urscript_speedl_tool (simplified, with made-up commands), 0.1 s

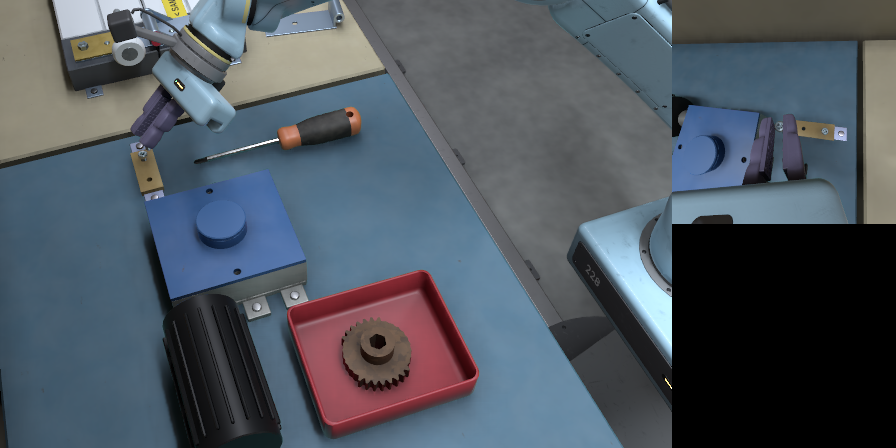R -212 589 601, -63 62 -46, -59 -1 80, 10. Camera 698, 0 78 62, 100 0 0

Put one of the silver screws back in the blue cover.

speedl(in_tool([-0.002, -0.256, -0.022, -0.48, 0.01, 0.39]), a=5)
rq_move(232)
